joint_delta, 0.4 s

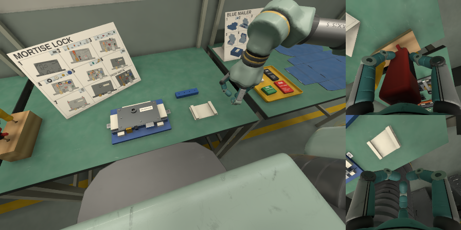R joints 116 71 -106 131 -114 111 -7, 347 -328 170, 0 0 -100, -86 -50 0, 15, tips 0 -15 132, 14 8 132, -13 8 133. L joints 95 71 -87 86 -130 120 153, 467 508 152, 1 -1 -100, -100 1 -1, 40, tips 0 23 145, 24 -14 146, -27 -17 146. Torso joints 313. Base. Camera 94 -20 536, 54 -17 -82, -29 -96 0

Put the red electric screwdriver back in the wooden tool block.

R500500500499500500500501t500500500i500500500m500500500 L499500500501500500501509t500505500i504497500m495497500 B500500500
